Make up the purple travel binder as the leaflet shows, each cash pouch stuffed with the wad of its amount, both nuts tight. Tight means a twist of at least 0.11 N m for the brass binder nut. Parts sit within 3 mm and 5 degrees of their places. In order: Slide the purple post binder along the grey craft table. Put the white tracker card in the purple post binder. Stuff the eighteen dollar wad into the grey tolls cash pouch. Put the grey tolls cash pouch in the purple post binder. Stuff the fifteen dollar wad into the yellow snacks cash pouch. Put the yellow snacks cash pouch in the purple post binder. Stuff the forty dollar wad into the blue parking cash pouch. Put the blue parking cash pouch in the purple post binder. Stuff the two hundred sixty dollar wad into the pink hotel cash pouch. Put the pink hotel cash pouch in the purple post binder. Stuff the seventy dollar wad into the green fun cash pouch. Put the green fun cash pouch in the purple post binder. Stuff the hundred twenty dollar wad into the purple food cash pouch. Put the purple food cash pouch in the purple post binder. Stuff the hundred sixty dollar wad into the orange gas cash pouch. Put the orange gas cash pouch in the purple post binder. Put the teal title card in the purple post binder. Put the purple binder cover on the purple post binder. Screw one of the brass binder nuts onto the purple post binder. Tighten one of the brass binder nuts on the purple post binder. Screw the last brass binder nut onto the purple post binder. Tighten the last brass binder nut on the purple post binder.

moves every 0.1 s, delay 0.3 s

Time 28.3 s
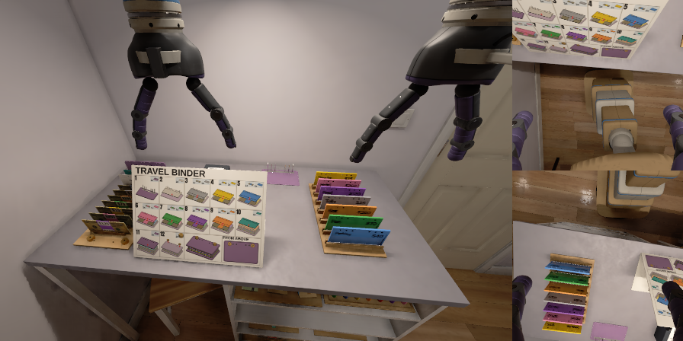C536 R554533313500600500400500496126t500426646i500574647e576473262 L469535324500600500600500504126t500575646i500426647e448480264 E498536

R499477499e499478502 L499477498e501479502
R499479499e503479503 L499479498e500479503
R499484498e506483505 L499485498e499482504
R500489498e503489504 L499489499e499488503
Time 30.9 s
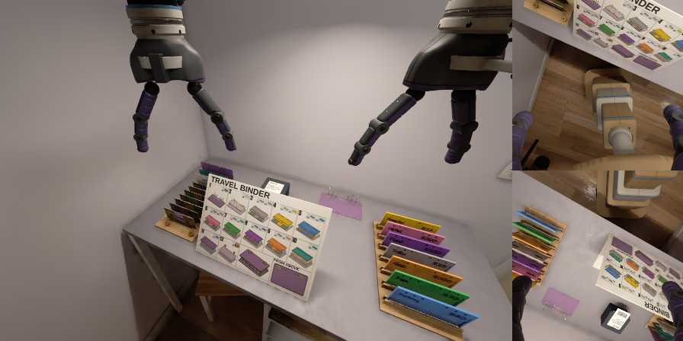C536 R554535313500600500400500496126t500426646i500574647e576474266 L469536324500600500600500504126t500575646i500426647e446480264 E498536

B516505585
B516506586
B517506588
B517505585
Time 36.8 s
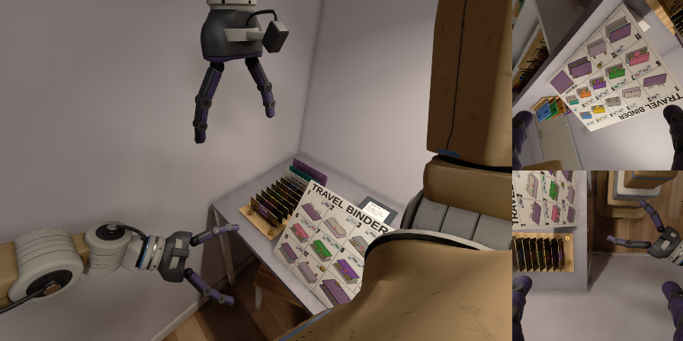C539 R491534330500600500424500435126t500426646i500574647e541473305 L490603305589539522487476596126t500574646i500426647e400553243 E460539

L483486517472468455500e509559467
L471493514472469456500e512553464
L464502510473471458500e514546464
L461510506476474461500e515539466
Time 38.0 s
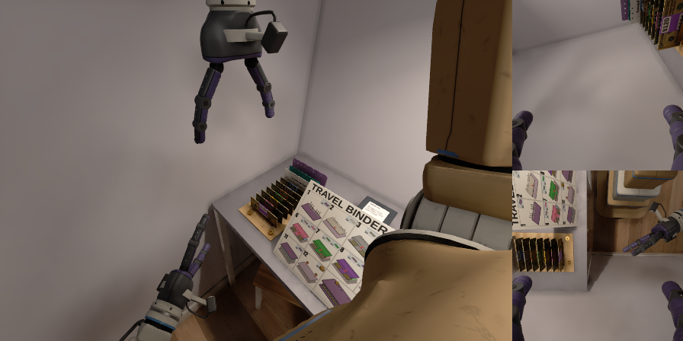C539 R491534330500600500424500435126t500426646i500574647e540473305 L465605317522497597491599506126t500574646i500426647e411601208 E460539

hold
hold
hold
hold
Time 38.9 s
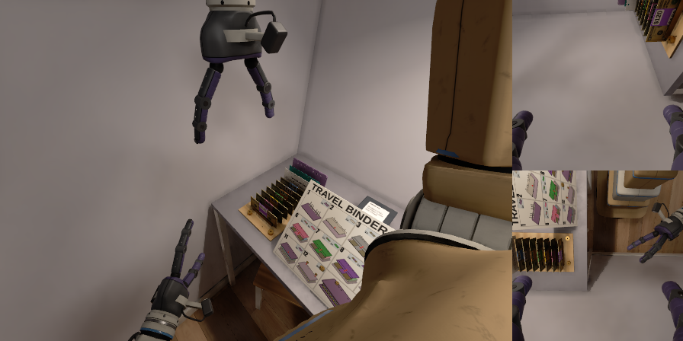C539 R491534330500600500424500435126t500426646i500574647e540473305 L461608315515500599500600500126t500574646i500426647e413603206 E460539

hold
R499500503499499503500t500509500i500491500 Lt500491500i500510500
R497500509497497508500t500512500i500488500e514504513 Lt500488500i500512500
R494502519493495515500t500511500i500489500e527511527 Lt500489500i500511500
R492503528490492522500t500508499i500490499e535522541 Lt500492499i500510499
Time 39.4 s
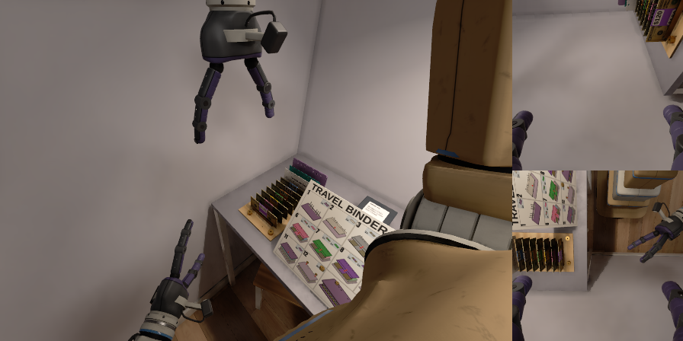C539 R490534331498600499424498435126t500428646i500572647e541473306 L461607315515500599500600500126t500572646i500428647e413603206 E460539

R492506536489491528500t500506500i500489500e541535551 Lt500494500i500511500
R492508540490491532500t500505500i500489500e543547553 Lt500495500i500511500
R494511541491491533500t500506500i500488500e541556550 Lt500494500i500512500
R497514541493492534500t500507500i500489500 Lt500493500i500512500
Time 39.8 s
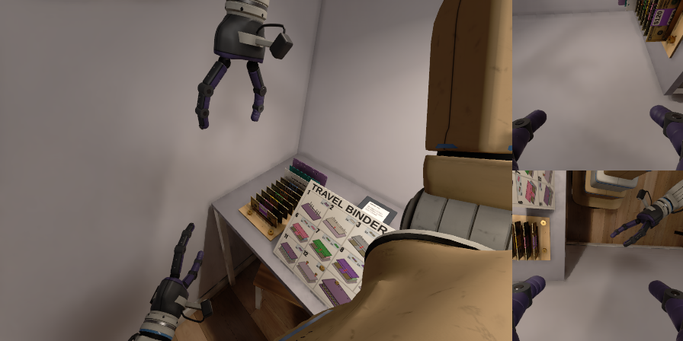C539 R486536341471595485436469430098t500441646i500556647e554481321 L461607315515500599500600500098t500559646i500444647e413603206 E460539

R501517542495493535500t500508500i500489500 Lt500492500i500512500
R507522543497495536500t500508500i500488500 Lt500492500i500512500
R516528543500498536500t500508500i500488500 Lt500492500i500512500
R525533542502501534500t500508500i500488500 Lt500492500i500512500
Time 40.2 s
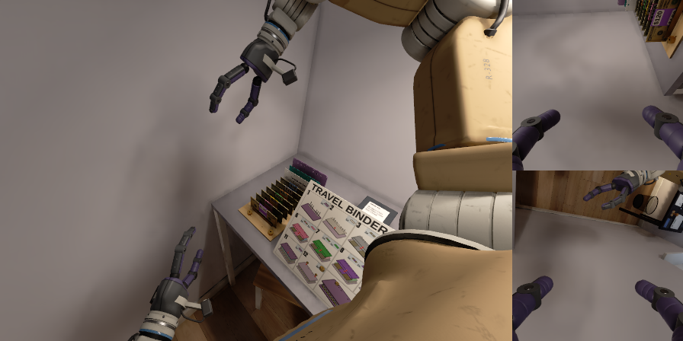C539 R483541358435569469468437429077t500449646i500543647e570504338 L461607315515500599500600500076t500551646i500458647e413603205 E460539

R536537538505504530500t500508500i500488500 Lt500492500i500512500
R543540531508506524500t500511500i500488500 Lt500489500i500512500
R549540524509507518500t500512500i500494500 Lt500488500i500506500
R552539518510508512500t500512500i500495500 Lt500488500i500505500
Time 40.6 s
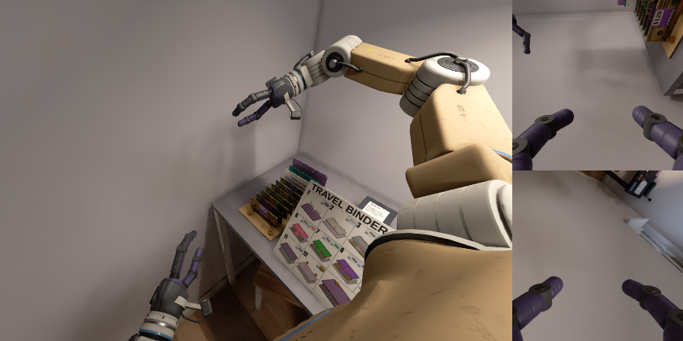C539 R492554376411533469500431427053t500459646i500529647e584529341 L461607315515500599500600500052t500541646i500472647e412603205 E460539

R554537512510509506500t500512500 Lt500488500
R556536507510509502500t500504499i500491498 Lt500496499i500508498
R557534503510508498500t500513495i500478491 Lt500487495i500522491
R557532500510507495500t500506499i500493498 Lt500496499i500505498
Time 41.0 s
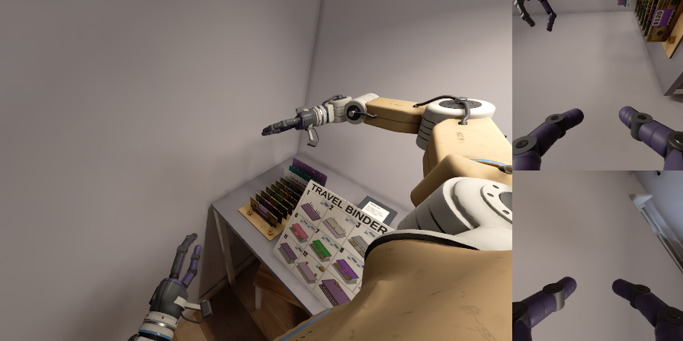C539 R513571386403519482504442418030t500474646i500521647e595541335 L461607315515500599500600500030t500526646i500479647e412603205 E460539

R558532497510507492500t500512497i500488495 Lt500489497i500511496
R558531494510506490500t500496503i500513505 Lt500503503i500487505
R557528492510504488500t500495502i500512504
R557528491510503485500
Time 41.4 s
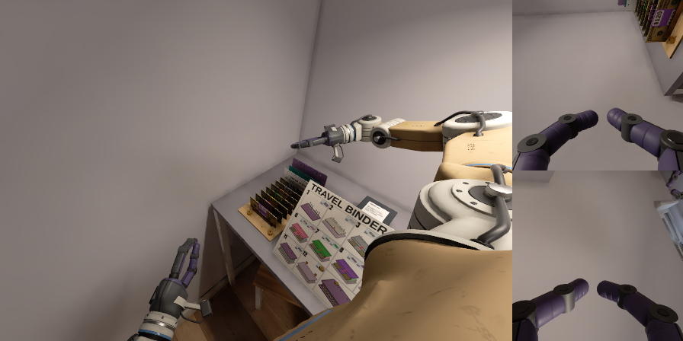C539 R537586388404527496491455411007t500484644i500508643e603543328 L461607315515500599500600500009t500517644i500491643e412603205 E460539

R558528489510503483500
R559527488510502482500
R559525487510500481500
R559525485510499480500
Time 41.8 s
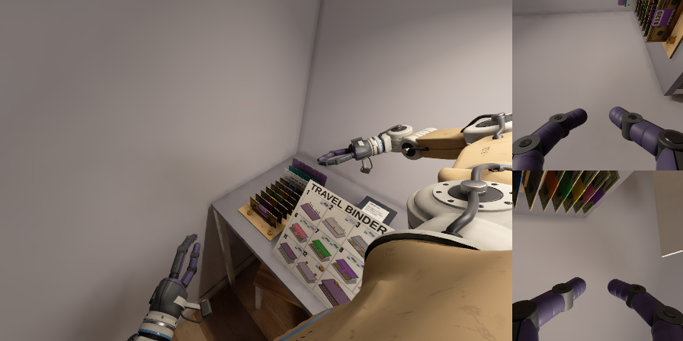C539 R562600385411545507479472406022t500480646i500519646e608539322 L460607315515500599500600500023t500520646i500481647e412603205 E460539

R559525484510498478500
R558524482509497477500e504487494
R559523481509496476500
R558522480509495474500
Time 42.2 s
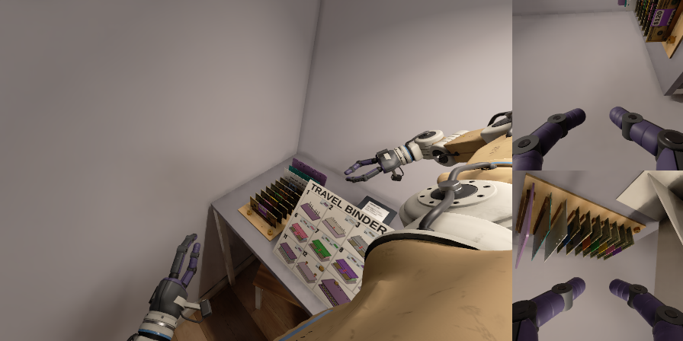C539 R587611380426566514475493404023t500480646i500519646e610535319 L460607315515500599500600500023t500520646i500480647e412603205 E460539

R559522479508493473500
R558521478508492472500
R556520478508491471500
R557520476507489470500
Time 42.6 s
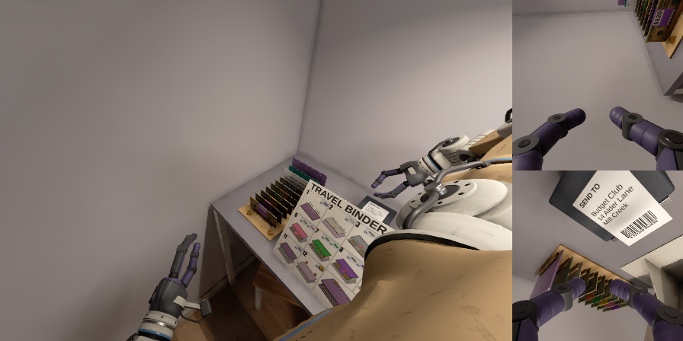C539 R612622373453586519483513402023t500480646i500520646e610529317 L460607315515500599500600500023t500520646i500480647e412603205 E460539

R557519474506487469500
R556518473505486469500
R555517473505485469500
R553516474504484469500
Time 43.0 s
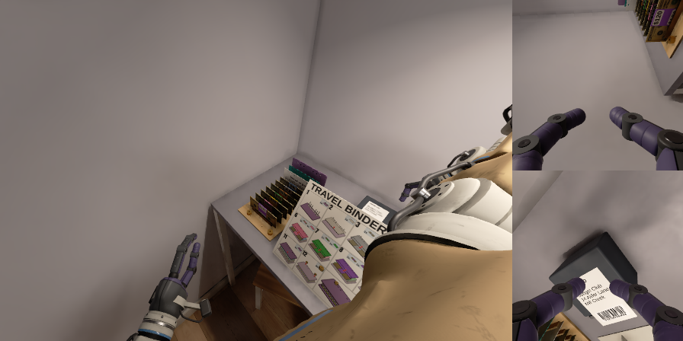C539 R637631364488596525508526404023t500480646i500520646e609526318 L460607315515500599500600500023t500520646i500480647e412603205 E460539

R551516473503484468500
R549515473503483468500
R544513474502483471500
R537510478501485475500
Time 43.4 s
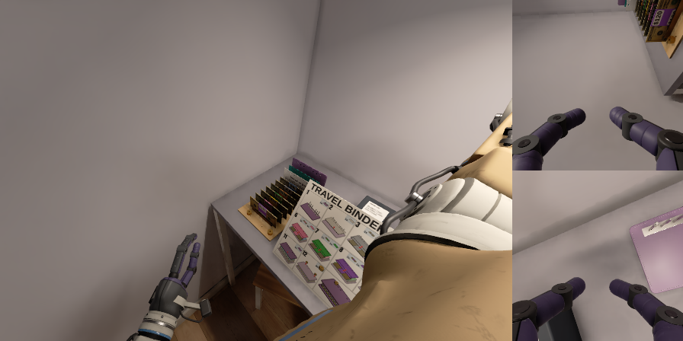C539 R661638354523592531540520411023t500480646i500520646e608531320 L460607315515500599500600500023t500520646i500480647e412603205 E460539

R526508483500489481500
R515505489501494488500
R507502494501497494500
hold
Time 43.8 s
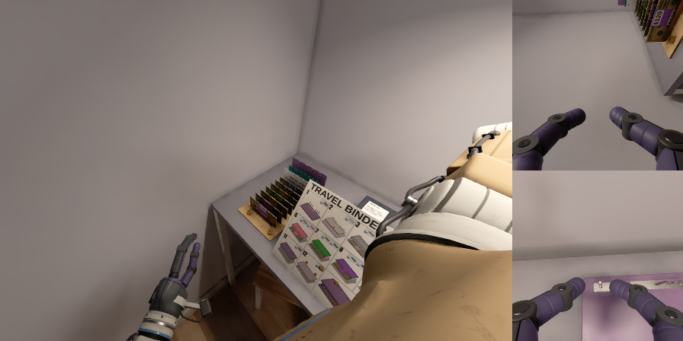C539 R678642346546579540563503422023t500480646i500520646e608545321 L460607315515500599500600500023t500520646i500480647e411603206 E460539

hold
hold
hold
hold
R498497498
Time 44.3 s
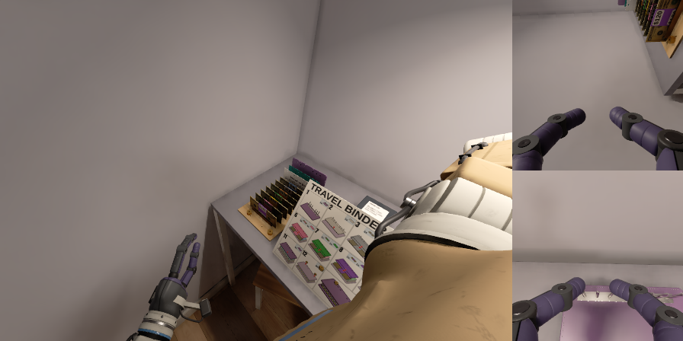C539 R680643345549577542565500424023t500480646i500520646e608547321 L460607315515500599500600500023t500520646i500480647e411603206 E460539

L499499498
hold
hold
hold
R500500498t500488500i500512500
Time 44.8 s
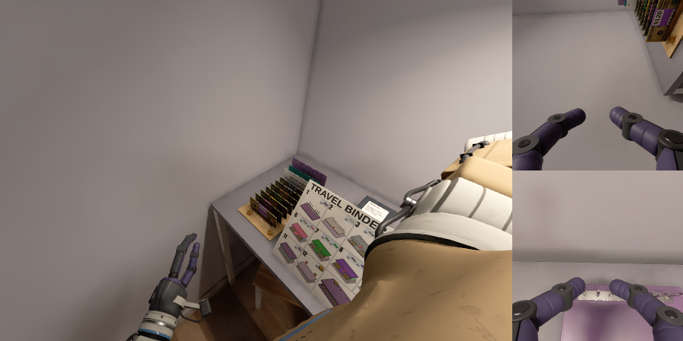C539 R679643344549577542565500424023t500480646i500520646e608547321 L460607315515500599500600500023t500520646i500480647e411603205 E460539

R500501498t500485500i500515500
R500502498
R500503498i500507500
R500503498
R501502498500499500500
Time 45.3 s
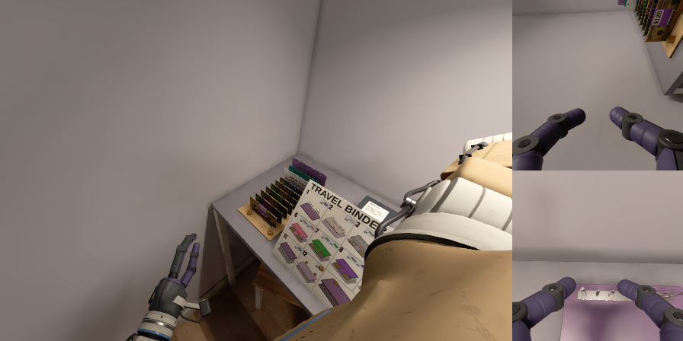C539 R679644344549577542565500424049t500466646i500532647e608548321 L460607315515500599500600500023t500520646i500480647e411603205 E460539

R500504498
R500508498
R500512498e500513495
R499515498
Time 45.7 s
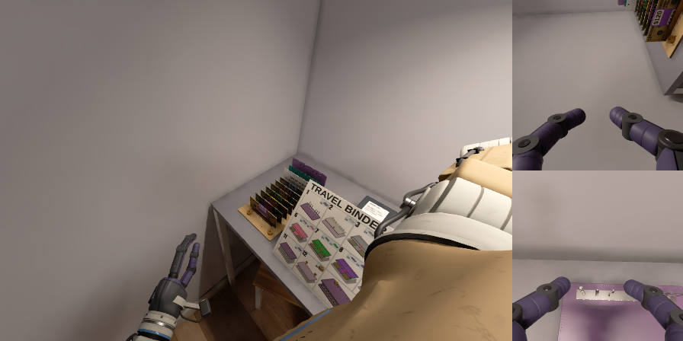C539 R680646344548577542566500425053t500465646i500534647e608551320 L460607315515500599500600500023t500520646i500480647e411603205 E460539

R500513498
R499511499
R499508499
R499505499
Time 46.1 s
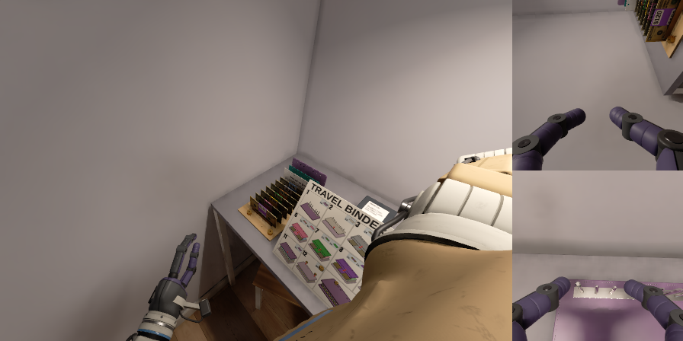C539 R680652344548577542566500425053t500465646i500534647e608557318 L460607315515500599500600500023t500520646i500480647e411603205 E460539

hold
R500499498
hold
hold
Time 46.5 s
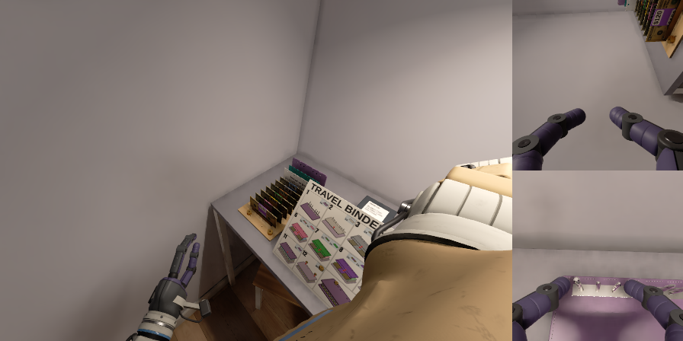C539 R680655344548577542566500425053t500465646i500534647e608560317 L460607315515500599500600500023t500520646i500480647e411603205 E460539

hold
hold
hold
R500497499
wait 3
R499498498t500505500i500495500
hold
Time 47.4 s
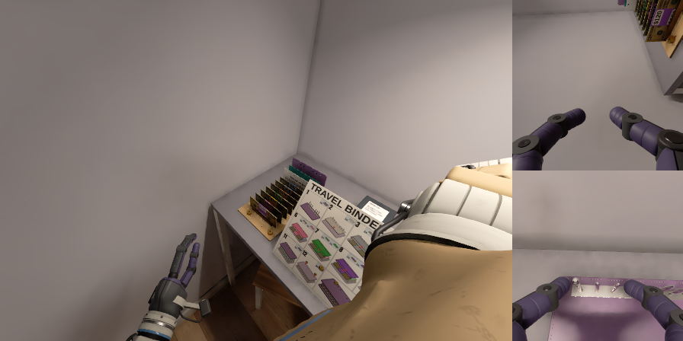C539 R680655344548577542566500425053t500465646i500534647e608560317 L460607315515500599500600500023t500520646i500480647e411603205 E460539

R499497499t500505500i500495500
R500497499500500499500t500505500i500495500
R500497498t500505500i500495500
R499497498t500502500i500495500
R499497499i500497499
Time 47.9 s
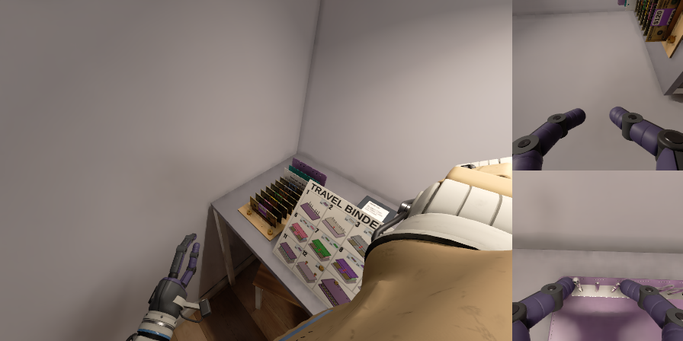C539 R680655344549576542566500425042t500470646i500529647e608559318 L460607315515500599500600500023t500520646i500480647e411603205 E460539

R499497499501500500500t500505499i500492498
Rt500507498i500490497
hold
Rt500508498i500490497
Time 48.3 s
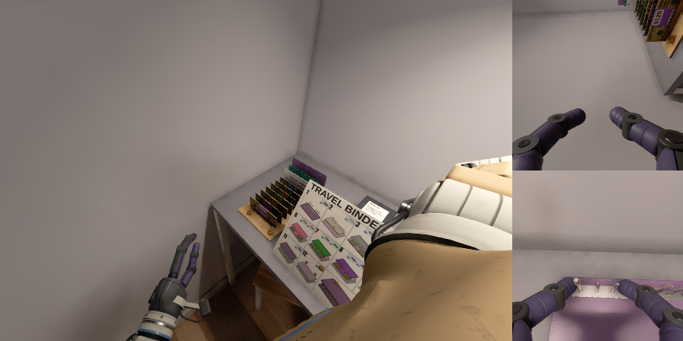C539 R680654344549576542566500425039t500471646i500527647e608559318 L460607315515500599500600500023t500520646i500480647e411603205 E460539

hold
R499498498
R494497497500498500500
R487497496500497500500
R479497495499496500500
R475497494500494501500
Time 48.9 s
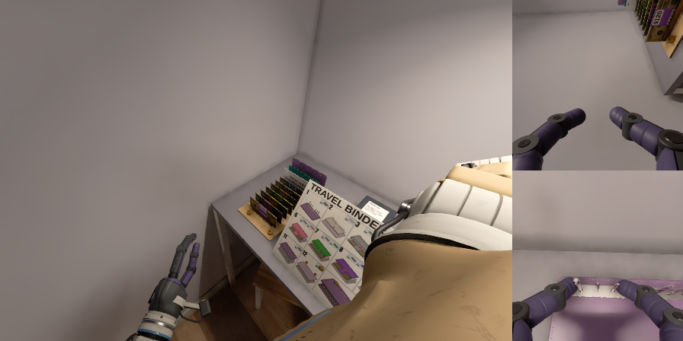C539 R679654344549576543566500425038t500472646i500527646e608558318 L460607315515500599500600500023t500520646i500480647e411603205 E460539

R473497493500494501500
R473498493500494500500
R472498494500493500500
R474499493500493501500
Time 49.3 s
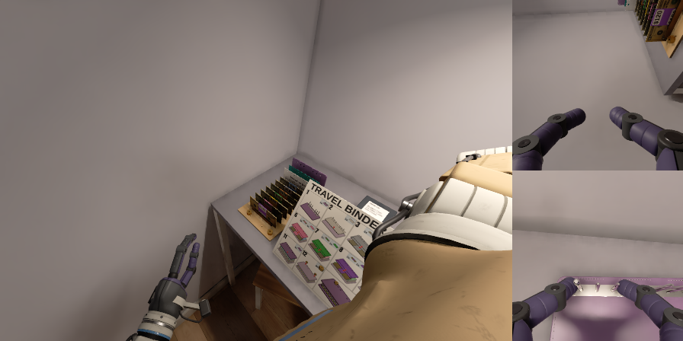C539 R670654342545577546572500430038t500473646i500527646e608553320 L460607315515500599500600500023t500520646i500480647e411603205 E460539

R474499493500494501500
R476499493500495500500
R479499494500495500500
R485499495
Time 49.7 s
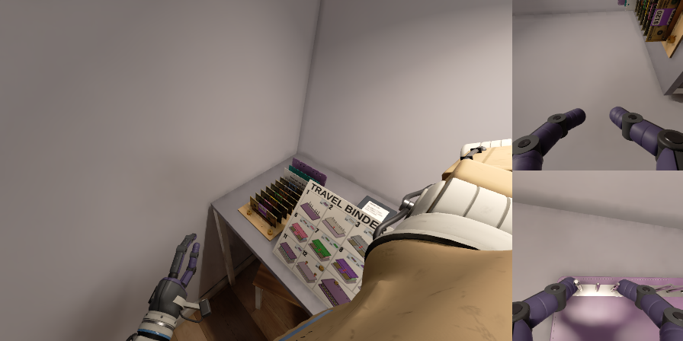C539 R659654340541577550578500437038t500473646i500527646e608550321 L460607315515500599500600500023t500520646i500480647e411603205 E460539

R491499496500498501500
hold
hold
hold
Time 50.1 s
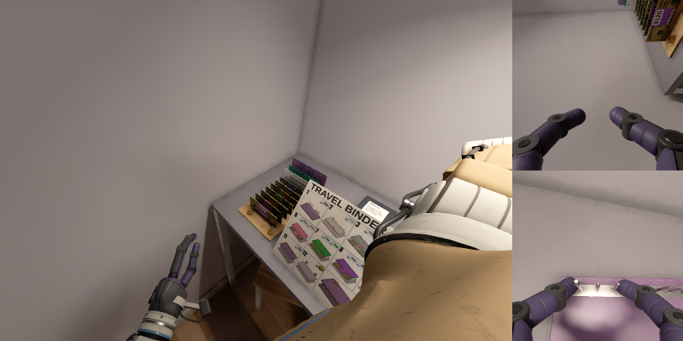C539 R652654338538577552581499441038t500473646i500527646e608550321 L460607315515500599500600500023t500520646i500480647e411603206 E460539

hold
Rt500505499i500492499
Rt500502500i500497500
Rt500499500i500501500
Rt500497500i500503500
Rt500495500i500505500
Rt500494500i500506500
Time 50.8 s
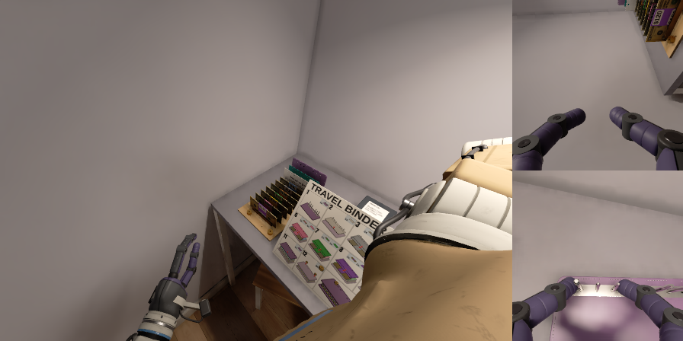C539 R652654338538577552581500441039t500472646i500528647e608550321 L460607315515500599500600500023t500520646i500480647e411603205 E460539

Rt500496500i500504500
R500499499
R500498499
R500495498
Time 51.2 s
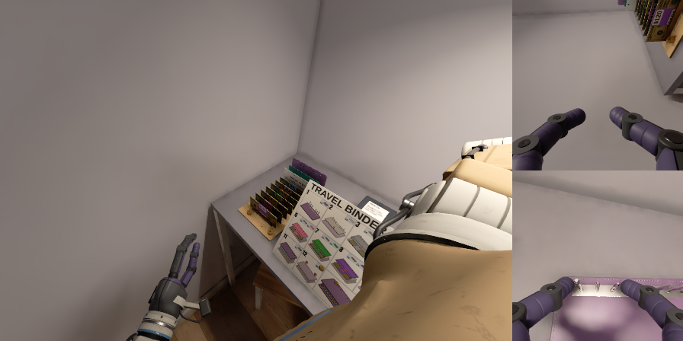C539 R652654338538577552581500441050t500466646i500533647e608550321 L460607315515500599500600500023t500520646i500480647e411603206 E460539

R499491498
R499485498
R500481499
R500483499
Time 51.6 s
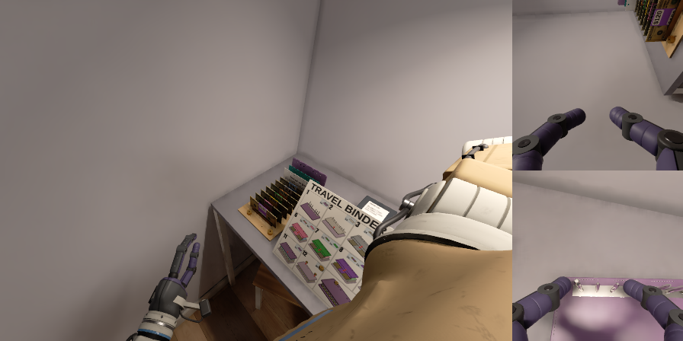C539 R652653338538577552581500441051t500465646i500534647e608548321 L460607315515500599500600500023t500520646i500480647e411603206 E460539

R500488499
R500493499
hold
hold
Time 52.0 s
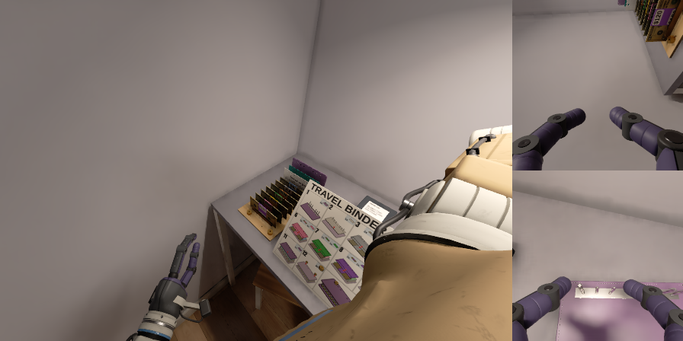C539 R652647338538577552581500441051t500465646i500534647e608543322 L460607315515500599500600500023t500520646i500480647e411603206 E460539

R499496504503502498500t500506500i500494500
R496493511506504497500t500512500i500488500
R491488523511509495500t500512500i500488500
R485484535515514495500t500504499i500493498
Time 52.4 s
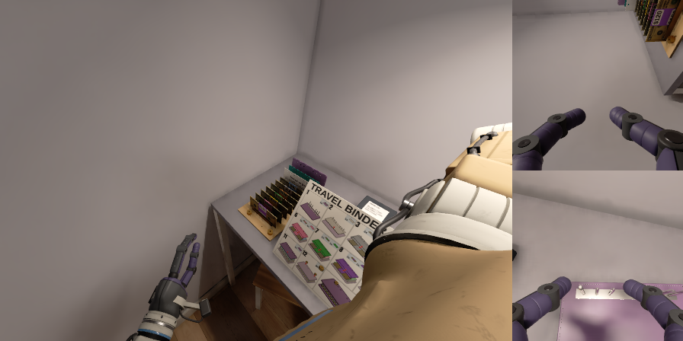C539 R651646339539576552580500440050t500467646i500533647e608542322 L460607315515500599500600500023t500520646i500480647e411603206 E460539

R473480543519517499500t500515495i500478492
R463479546521519505500t500506499i500492498
R455480542520519512500t500515495i500481493
R448481538518517518500t500494503i500509504
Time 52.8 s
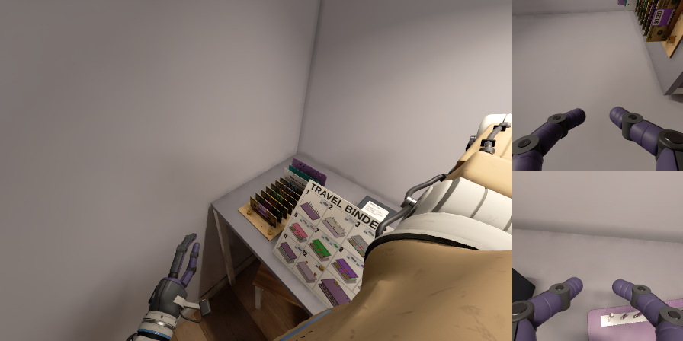C539 R645640353552563558569510428022t500479645i500518645e607537323 L460607315515500599500600500023t500520646i500480647e411603206 E460539

R444483533514515523500e505491492
R442486530511514527500e506498492
R441488527508514530500
R441490525506514531500
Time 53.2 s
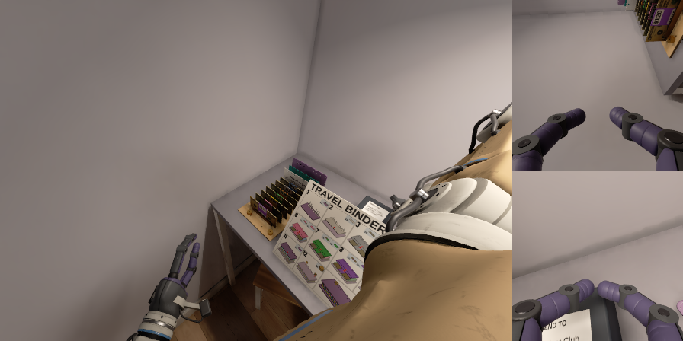C539 R625633369552560560543543420015t500482645i500514645e609532321 L460607315515500599500600500023t500520646i500480647e412603205 E460539

R440491524504513532500
R440493524502513532500
R441495525499513533500
R443496525497513533500
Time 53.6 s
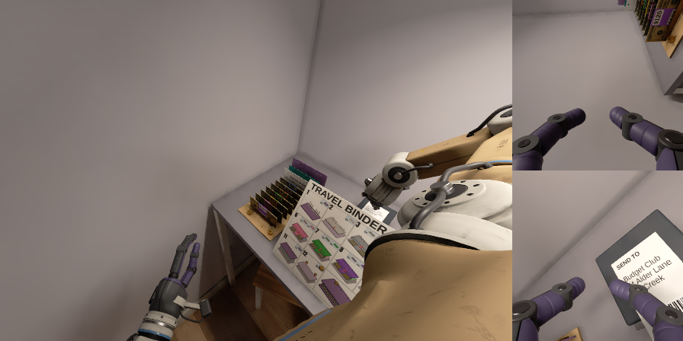C539 R600629381534574558503561421024t500479646i500520646e609534320 L460607315515500599500600500023t500520646i500480647e412603205 E460539

R444497527495513532500
R445498529493513532500
R447500533491513530500
R449502536490514528500
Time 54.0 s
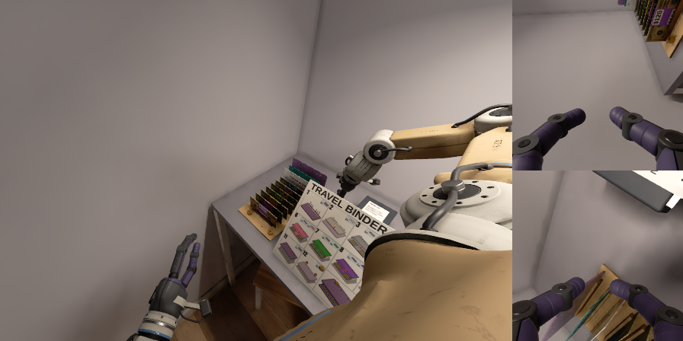C539 R574629392506586551461549422024t500479646i500520646e605539325 L460607315515500599500600500023t500520646i500480647e412603205 E460539

R456503536489513524500
R465503533489511519500
R477501524492508513500
R487499514495505507500
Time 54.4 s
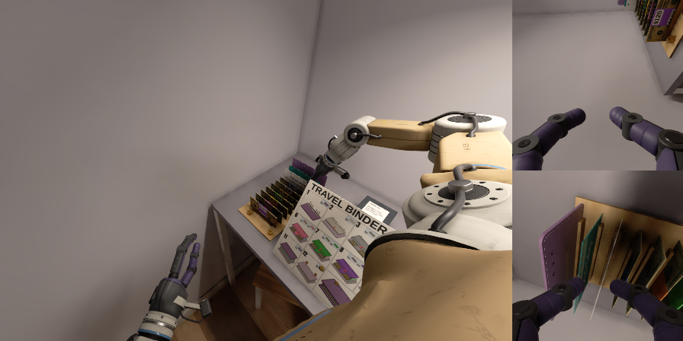C539 R553630407480590539432516428024t500479646i500520646e594548335 L460607315515500599500600500023t500520646i500480647e412603205 E460539

R495498505498503503500
hold
R501499498
hold
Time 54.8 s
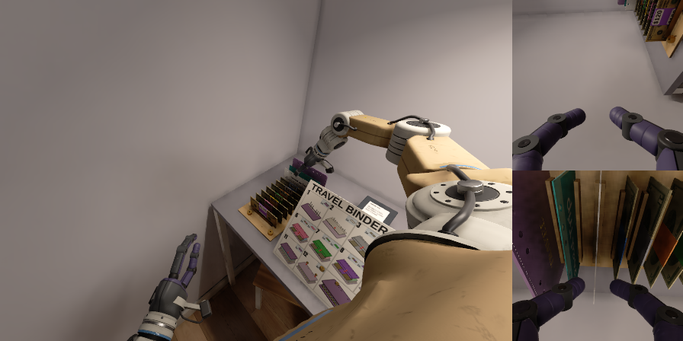C539 R546631414471590532426500433024t500479646i500520646e583552341 L461607315515500599500600500023t500520646i500480647e412603205 E460539

Rt500506500i500495500
R501500498500500499500
R502503497t500506500
R502507497501501499500t500506500i500495500
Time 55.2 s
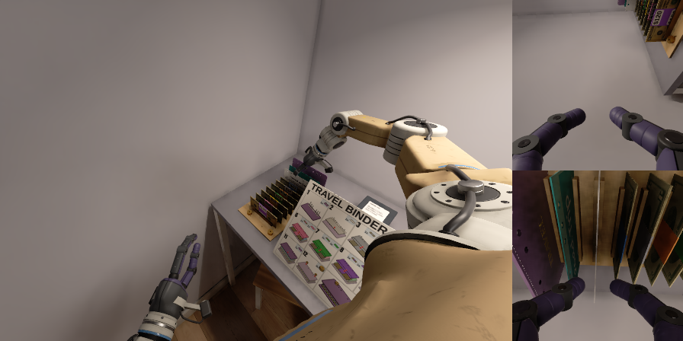C539 R546631414471590533425500433022t500480646i500519646e583552341 L460607315515500599500600500023t500520646i500480647e412603205 E460539

R502510497t500506500i500495500
R502511498t500506500i500495500
R501511498t500506500i500495500
R500509498t500505500i500495500
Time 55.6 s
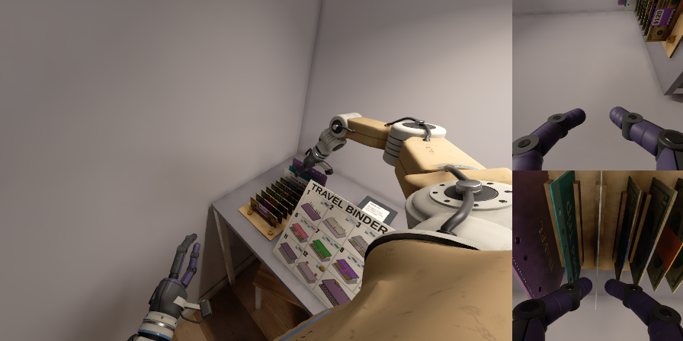C539 R547635414472590533425501434008t500489646i500513647e583553341 L461607315515500599500600500023t500520646i500480647e412603205 E460539

R500506498i500495500
Rt500506497i500492497
Rt500518489i500475485
Rt500528481i500461471
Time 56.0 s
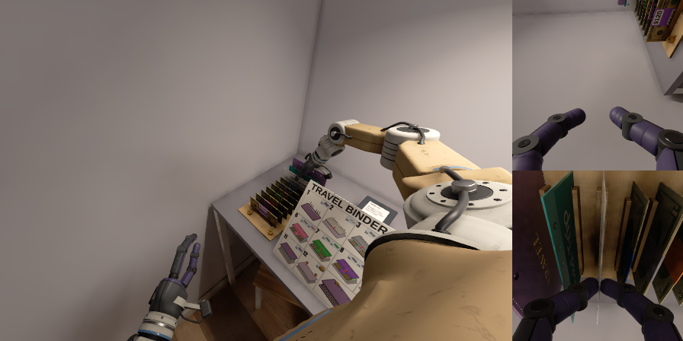C539 R547639414472590533425501434000t500494647i500509647e581556341 L461607315515500599500600500023t500520646i500480647e412603205 E460539

Rt500530478i500458466
hold
Rt500529479
Rt500529480
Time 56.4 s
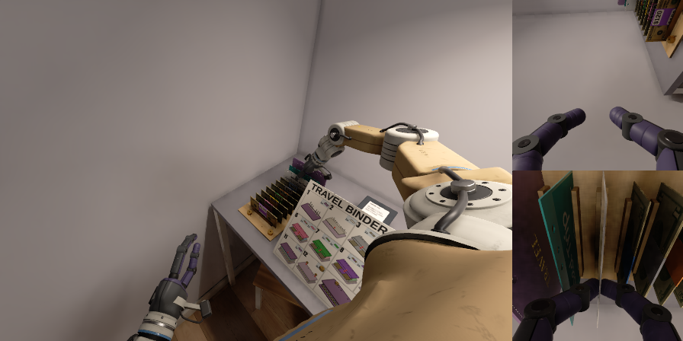C539 R547639414472590533425501434000t500497645i500507646e581556341 L461607315515500599500600500023t500520646i500480647e412603205 E460539

R500497497
hold
R500498497
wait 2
R500492498
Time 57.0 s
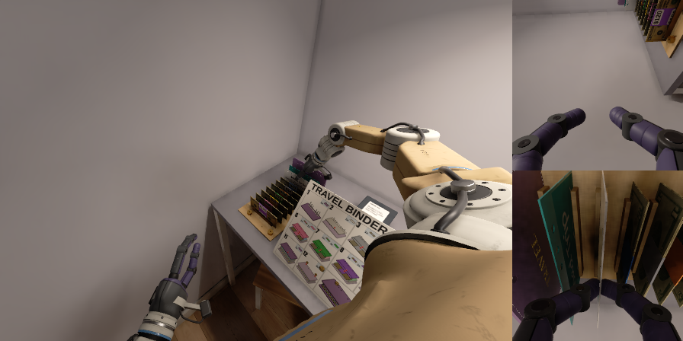C539 R547639414472590534425501434000t500497645i500507646e582556341 L461607315515500599500600500023t500520646i500480647e412603205 E460539

R500484498
R500472498
R499461499
R499455499e503481502
R499453497499501501500e503480501
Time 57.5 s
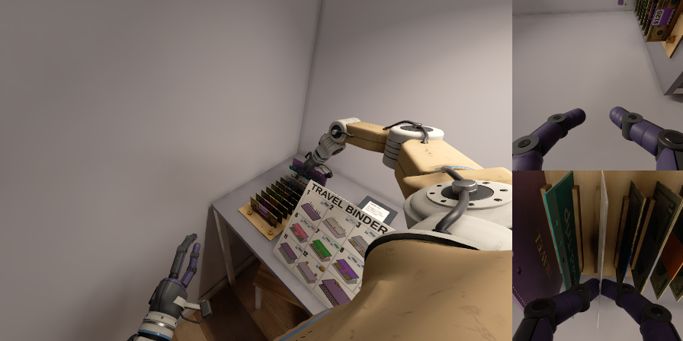C539 R547634414472590534425502434000t500497645i500507646e584553341 L461607315515500599500600500023t500520646i500480647e412603205 E460539

R498454489498503507500
R497454479497505514500
R495454468495508522500
R490453460493510528500
